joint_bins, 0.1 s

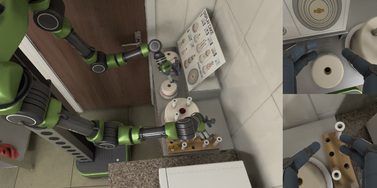R joints 4 24 81 39 -67 80, 758 -214 183, 61 -12 -78, -19 -98 0, 35, tips 0 -26 145, 12 26 147, -12 25 146. L joints 3 12 95 49 -86 64, 654 137 169, 60 -16 -78, -26 -96 0, 43, tips 0 31 145, 12 -29 147, -12 -30 147. Torso joints 755. Base. Camera 462 -544 1164, -3 51 -86, 99 -7 -8

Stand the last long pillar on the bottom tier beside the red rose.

130 133 117 131 131 122 70 128 128 128 128 128 128 128 128 128 128 128 128 128 128 128 88 128 128 128 128 128 128 128 128 128 128 128 128 128
